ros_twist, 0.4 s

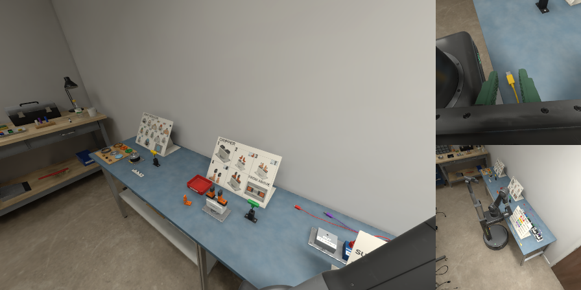R 220 -67 135, 21 76 -62, 96 -27 0, 31. Base. Camera -96 51 754, 71 50 -50, 58 -82 0

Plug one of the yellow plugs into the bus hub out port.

twist: {linear: {x: 0.001, y: 0.000, z: -0.100}, angular: {x: 0.00, y: 0.00, z: 0.00}}
gripper: {position: 0.031}
cmd_vel: {linear: {x: 0.000, y: 0.000}, angular: {z: 0.000}}
